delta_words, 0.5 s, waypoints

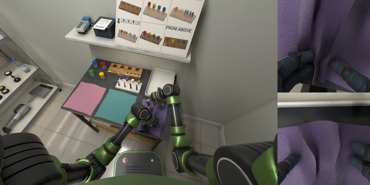R 118 770 378, 1 100 0, 98 -1 -21, 74, tips 0 -45 145, 12 47 146, -12 45 147. L 71 770 228, -2 100 1, 99 2 -16, 23, tips 0 19 144, 12 -20 146, -12 -21 146. Base. Head 0 57. Camera 787, 0 84 54, 100 0 0

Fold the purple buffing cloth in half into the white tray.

R left 1 down 3 tipaway 0 open 22t500483499i500505500m500513499 L left 1 down 3 away 1 tipaway 0 open 28t500520502i500488501m500487500 B500500500
